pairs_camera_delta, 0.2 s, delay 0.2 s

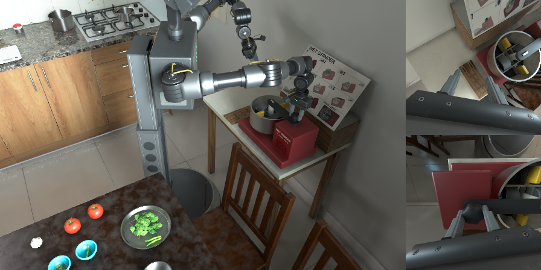R 462 -96 1675, 1 74 67, -67 -50 55, 40. L 302 -400 1905, 41 75 52, -27 65 -71, 56. Base. Camera 1314, -1 -74 -67

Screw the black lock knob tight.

R: position x=+0 y=+1 z=+0 rotation rx=+0.2 ry=+24.4 rz=+22.2 grip=-10 | L: position x=+0 y=+0 z=+0 | base forward=+0 left=+0 turn_left=+0.0
